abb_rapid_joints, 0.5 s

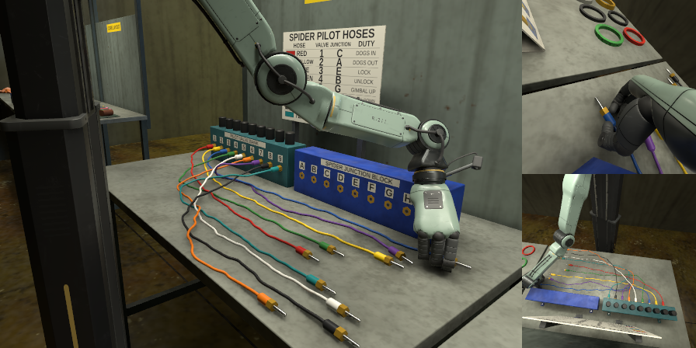R joints 11 29 46 -28 -79 119, 618 -205 1, 21 8 -98, -51 -85 -17, 9, tips 22 36 129, 23 76 131, 8 53 90, -13 48 80. Torso joints 813. Base. Camera 69 -822 415, 24 93 -29, 97 -25 0
MoveAbsJ [11.4,28.7,46.0,-28.4,-79.1,119.3], vmax, fine, tool0;
g_MoveTo 9.0;
Set_thumb [22.2,36.0,128.9];
Set_index [23.5,75.6,130.9];
Set_middle [8.1,52.6,89.7];
Set_ring [-13.2,48.0,79.8];
Set_torso [813.3];
Set_base [0.0,0.0,0.0];

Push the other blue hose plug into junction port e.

MoveAbsJ [11.4,28.9,45.6,-28.3,-79.2,119.9], vmax, fine, tool0;
g_MoveTo 0.0;
Set_thumb [23.4,42.0,125.9];
Set_index [25.0,67.4,126.8];
Set_middle [8.2,52.7,84.0];
Set_ring [-13.2,48.1,74.5];
Set_base [0.1,0.0,0.0];
